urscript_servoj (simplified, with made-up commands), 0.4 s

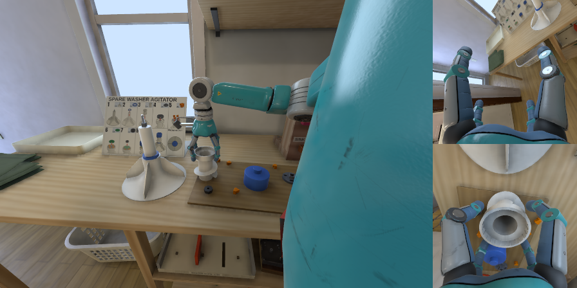R joints 20 57 -19 100 -120 98 -54, 409 -433 115, -1 0 -100, -19 -98 0, 91, tips 0 -53 123, 53 0 123, 0 52 123, -53 0 123. L joints 0 100 22 143 -94 38 -69, 383 254 457, 70 -53 -48, -66 -74 -15, 126, tips 0 73 123, 73 0 123, 0 -73 123, -73 0 123. Torso joints 543. Base. Head -57 26. Camera 127 -77 369, 50 -75 -43, -83 -55 0
right: servoj([0.3523, 0.9889, -0.3326, 1.7429, -2.0892, 1.7090, -0.9474])
right: rq_move(70)
right: set_thumb([0.000, -0.053, 0.123])
right: set_index([0.053, 0.000, 0.123])
right: set_middle([0.000, 0.052, 0.123])
right: set_ring([-0.053, 0.000, 0.123])
left: servoj([0.0010, 1.7491, 0.3793, 2.4895, -1.6352, 0.6588, -1.2032])
left: rq_move(0)
left: set_thumb([0.000, 0.073, 0.123])
left: set_index([0.073, 0.000, 0.123])
left: set_middle([0.000, -0.073, 0.123])
left: set_ring([-0.073, 0.000, 0.123])
set_torso([0.543])
set_base([0.000, 0.000, 0.0000])
set_head([-0.9871, 0.4491])

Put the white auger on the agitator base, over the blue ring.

right: servoj([0.3537, 0.9875, -0.3335, 1.7405, -2.0907, 1.7082, -0.9479])
right: rq_move(116)
right: set_thumb([0.000, -0.041, 0.123])
right: set_index([0.041, 0.000, 0.123])
right: set_middle([0.000, 0.041, 0.123])
right: set_ring([-0.042, 0.000, 0.123])
set_base([0.000, 0.000, -0.0005])
